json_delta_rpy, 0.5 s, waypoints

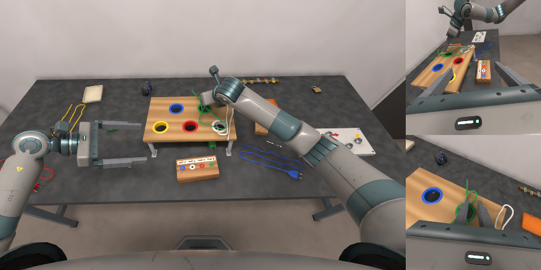R 730 -20 176, 64 25 -73, 36 -93 0, 26. L 451 207 246, 28 -87 -41, -95 -31 0, 128. Base. Head 0 54. Camera 128 2 744, 58 0 -82, 0 -100 0

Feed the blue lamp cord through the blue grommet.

{"right": {"position": {"x": -34.1, "y": -34.3, "z": 59.5}, "rotation": {"roll": 0.4, "pitch": -0.4, "yaw": 6.7}, "grip": 0.24}, "base": {"forward": 0.1, "left": -0.2, "turn_left": 0.0}, "head": {"pan": 0.0, "tilt": -0.1}}
